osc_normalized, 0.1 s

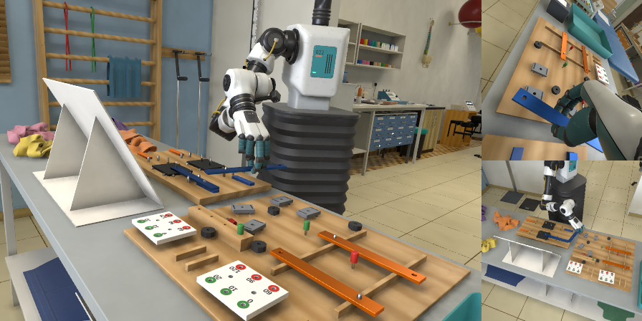R 488 -319 93, 0 -1 -100, 97 23 0, 19, tips 15 29 124, 24 62 126, 6 63 125, -10 43 56, -22 42 51. Base. Camera 1314 -513 315, -95 18 -24, 17 98 7

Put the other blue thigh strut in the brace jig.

[-0.043, -0.015, -0.002, -0.004, 0.001, 0.112, 0.92, 0.000, 0.000, 0.000, 0.000, 0.000, 0.000, 0.000, 0.000, 0.000, 0.000, 0.000, 0.000, 0.000, 0.000, 0.000, 0.000, 0.000, 0.000]
